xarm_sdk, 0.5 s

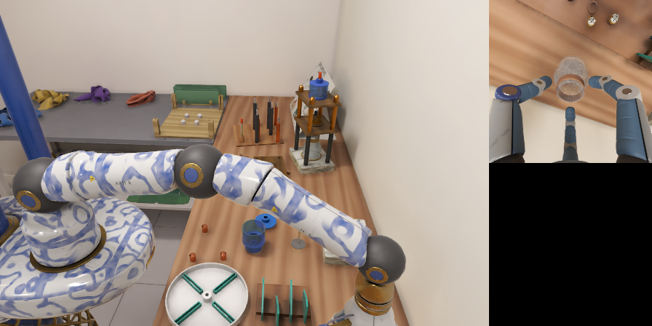R 705 -131 98, 7 -3 -100, 10 100 -2, 65, tips 0 -41 146, 35 20 147, -35 20 147. Base. Camera 514 -513 762, -8 84 -53, 100 9 -1
arm.set_servo_cartesian([705.5, -131.5, 98.4, -178.9, 3.9, 174.6])
arm.set_gripper_position(389)
arm.move_thumb(0.0, -41.0, 146.2)
arm.move_index(34.8, 20.3, 146.9)
arm.move_middle(-34.9, 19.8, 146.8)
base.move(0.0, 0.0, 0.0)

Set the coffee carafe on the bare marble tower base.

arm.set_servo_cartesian([705.4, -131.1, 90.7, -178.9, 4.0, 174.5])
arm.set_gripper_position(337)
arm.move_thumb(0.0, -37.0, 147.2)
arm.move_index(29.8, 17.3, 146.9)
arm.move_middle(-29.9, 17.8, 146.8)
base.move(0.0, -0.1, 0.0)
